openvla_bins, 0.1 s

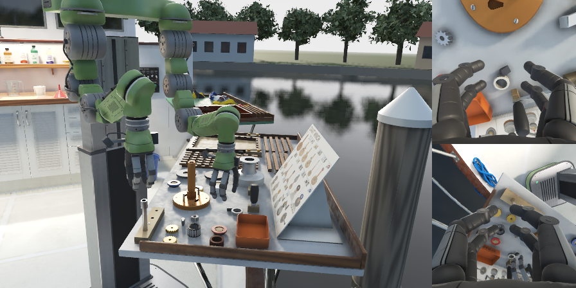R -206 103 915, -2 96 28, -48 -25 84, 17, tips 18 -16 147, 18 17 147, -18 17 147, -18 -17 147. L 30 165 1162, -2 96 28, 46 -24 85, 60, tips 18 38 147, 18 -38 147, -18 -38 147, -18 37 146. Base. Camera 549, 2 -96 -28

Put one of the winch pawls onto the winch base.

128 128 128 128 128 128 34 128 128 128 128 128 128 128 128 128 128 128 128 128 129 128 129 104 121 122 128 128 128 128 128 128 128 128 128 128 128 128 128 128 128
